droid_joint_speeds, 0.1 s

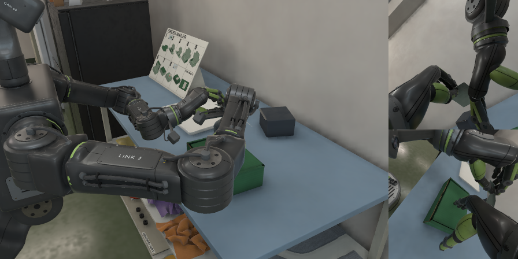R joints 88 41 -85 93 102 -64 -36, 512 -108 909, 10 -10 -99, 12 99 -9, 96, tips 15 -12 123, 21 105 124, 4 106 125, -13 107 121, -28 104 102. L joints 63 15 -83 113 -38 -91 80, 543 -23 1010, 91 0 -42, -42 1 -91, 0, tips 15 -43 123, 21 -54 125, 5 -55 125, -12 -52 121, -28 -52 109. Torso joints 342. Base. Camera 103 -822 1437, 35 81 -48, 91 -41 -3

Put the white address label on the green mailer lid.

[-0.01, -0.02, 0.00, -0.04, 0.01, 0.00, -0.02, 0.00, 0.000, 0.000, 0.000, 0.000, 0.000, 0.000, 0.000, 0.000, 0.000, 0.000, 0.000, 0.000, 0.000, 0.000, 0.000, 0.00, 0.01, 0.00, -0.02, 0.01, 0.02, 0.02, 1.00, 0.000, 0.000, 0.000, 0.000, 0.000, 0.000, 0.000, 0.000, 0.000, 0.000, 0.000, 0.000, 0.000, 0.000, 0.000, 0.000, -0.004, -0.002, -0.01]
